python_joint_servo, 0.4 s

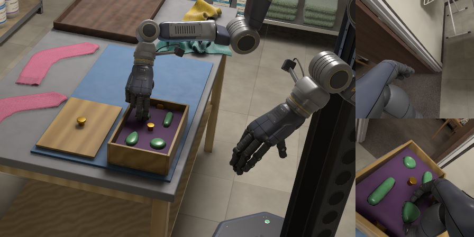R joints 31 17 -22 74 42 -80 -77, 470 -192 69, 0 0 -100, 45 89 0, 44, tips 15 18 124, 23 76 125, 6 76 125, -10 40 66, -21 39 59. L joints 96 40 -76 123 43 -86 6, 397 333 284, 0 0 -100, -100 0 0, 96, tips 15 12 123, 21 -106 124, 4 -106 125, -13 -107 122, -28 -104 102. Torso joints 731. Base. Camera 961 1121 1025, -34 -75 -57, -93 36 8
right.servo_j([0.544, 0.293, -0.391, 1.294, 0.735, -1.391, -1.337])
right.gripper.move(0.044)
right.move_thumb(0.015, 0.018, 0.124)
right.move_index(0.023, 0.076, 0.125)
right.move_middle(0.006, 0.076, 0.125)
right.move_ring(-0.010, 0.040, 0.066)
right.move_little(-0.021, 0.039, 0.059)
left.servo_j([1.673, 0.694, -1.333, 2.146, 0.755, -1.506, 0.113])
left.gripper.move(0.096)
left.move_thumb(0.015, 0.012, 0.123)
left.move_index(0.021, -0.106, 0.124)
left.move_middle(0.004, -0.106, 0.125)
left.move_ring(-0.013, -0.107, 0.122)
left.move_little(-0.028, -0.104, 0.102)
torso.move(0.731)
base.move(0.000, 0.000, 0.000)

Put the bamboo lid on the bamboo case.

right.servo_j([0.536, 0.314, -0.383, 1.348, 0.725, -1.422, -1.253])
right.gripper.move(0.042)
right.move_thumb(0.015, 0.020, 0.124)
right.move_index(0.023, 0.075, 0.125)
right.move_middle(0.006, 0.075, 0.125)
right.move_little(-0.021, 0.039, 0.060)
